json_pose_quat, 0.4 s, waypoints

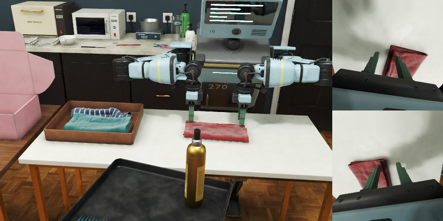R 397 -176 843, 10 0 -99, -99 1 -10, 44. L 404 39 843, 10 0 -100, 100 0 10, 45. Base. Camera 1688 -160 1477, -90 -9 -43, -10 99 1
{"right": {"position": [0.397, -0.176, 0.843], "rotation": [0.037, -0.702, 0.710, -0.034], "gripper": 0.044}, "left": {"position": [0.404, 0.039, 0.843], "rotation": [0.036, 0.707, 0.705, 0.034], "gripper": 0.045}, "base": [0.000, 0.000, 0.000]}

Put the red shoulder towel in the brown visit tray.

{"right": {"position": [0.399, -0.165, 0.862], "rotation": [0.036, -0.702, 0.710, -0.033], "gripper": 0.056}, "left": {"position": [0.405, 0.027, 0.862], "rotation": [0.032, 0.708, 0.705, 0.034], "gripper": 0.056}}
